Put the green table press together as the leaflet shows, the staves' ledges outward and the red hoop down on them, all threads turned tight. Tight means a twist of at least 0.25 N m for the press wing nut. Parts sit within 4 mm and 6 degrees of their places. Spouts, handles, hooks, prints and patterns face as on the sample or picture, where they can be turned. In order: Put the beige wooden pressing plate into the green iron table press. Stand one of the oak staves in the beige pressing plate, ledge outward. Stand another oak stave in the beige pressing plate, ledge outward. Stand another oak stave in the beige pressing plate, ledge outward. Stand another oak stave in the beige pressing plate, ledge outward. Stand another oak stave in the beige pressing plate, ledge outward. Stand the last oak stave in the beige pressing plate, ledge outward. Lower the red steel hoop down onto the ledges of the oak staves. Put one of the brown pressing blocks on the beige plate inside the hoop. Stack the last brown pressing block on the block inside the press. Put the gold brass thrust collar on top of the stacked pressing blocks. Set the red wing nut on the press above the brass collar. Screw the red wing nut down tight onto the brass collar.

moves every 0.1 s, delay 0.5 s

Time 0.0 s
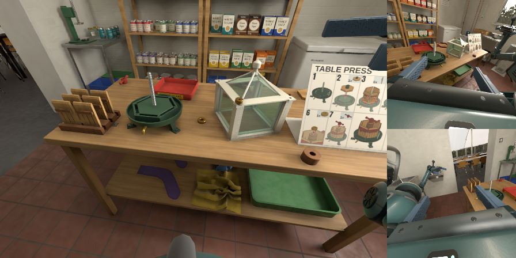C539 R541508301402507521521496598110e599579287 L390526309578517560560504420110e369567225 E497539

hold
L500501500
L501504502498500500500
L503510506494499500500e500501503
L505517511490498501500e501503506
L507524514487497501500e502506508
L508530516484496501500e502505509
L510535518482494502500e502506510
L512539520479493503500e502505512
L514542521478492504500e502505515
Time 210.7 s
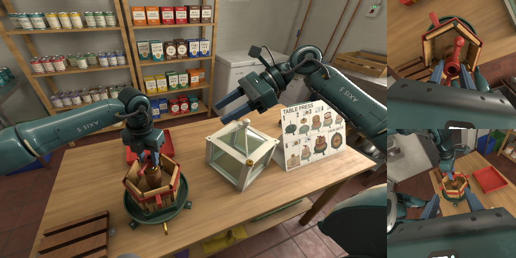C538 R515559342419558493491500600060e609561300 L464603338500600501596500471035e411548284 E480538

L499493499
L501487500
L503481501501500500487
L509482502
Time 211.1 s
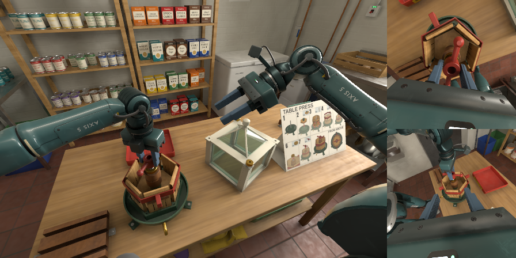C538 R515559342419558493491500600060e609561300 L464603338501600500596500471043e411548284 E480538

L515488502500500500472
L522496502
L525502500500500500479
L520509493
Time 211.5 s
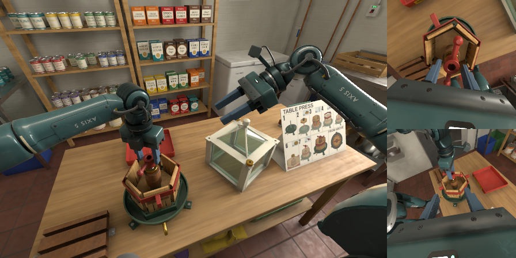C538 R515559342419558492491500600060e609561300 L464599338501600501596500471047e411546284 E480538

L512514484500500500490
L500516478
L489514475
L476510477
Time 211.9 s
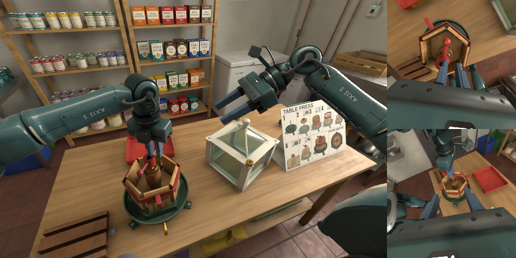C538 R515559342419558492491500600060e609561300 L471594338501600501596500471014e415544286 E480538

L466505483
L458502496
L457501511
L464500527
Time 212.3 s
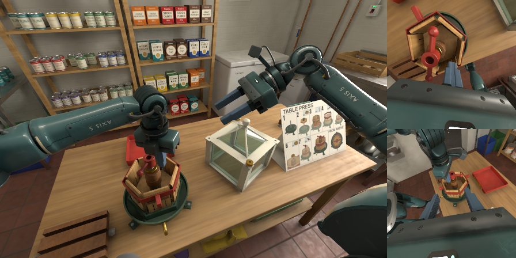C538 R515559342419558492491500600060e609561300 L474600331500600501596500471000e416546286 E480538

L477500539
L496500544
L511501543
L530500534
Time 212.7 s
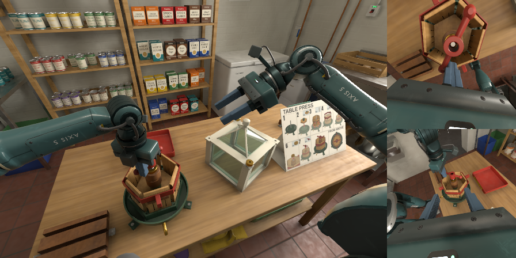C538 R515559342419558492491500600060e609561300 L460602327501600502596500471000e403548279 E480538

L542500520
L546500500
L543501485
L532502468
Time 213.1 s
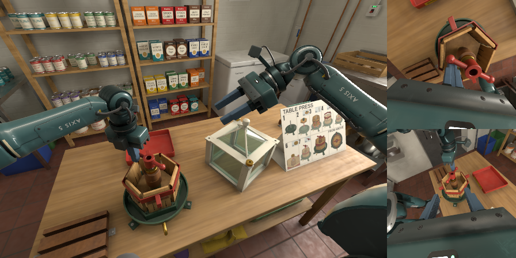C538 R515559342419558493491500600060e609561300 L453602342501600501596499471000e405547281 E480538

L516501457
L497500455
L483501458
L464501472
